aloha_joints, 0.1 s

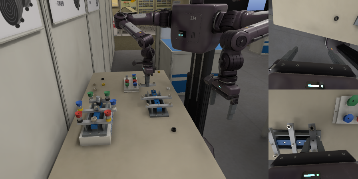R joints 91 42 -114 126 -71 -14 26, 331 -142 111, 1 0 -100, -56 -83 0, 21. L joints 123 69 -134 105 -74 7 92, 436 383 191, 0 0 -100, -52 -86 0, 110. Torso joints 815. Base. Camera 1149 624 609, -61 -66 -44, -73 68 -2
[2.138, 1.201, -2.337, 1.840, -1.295, 0.126, 1.606, 1.00, 1.583, 0.729, -1.984, 2.201, -1.231, -0.240, 0.460, 0.20, 0.815, 0.000, 0.000, 0.000]

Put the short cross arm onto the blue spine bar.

[2.156, 1.193, -2.365, 1.841, -1.282, 0.132, 1.611, 1.00, 1.572, 0.653, -1.978, 2.266, -1.248, -0.261, 0.686, 0.00, 0.815, 0.000, 0.000, 0.000]
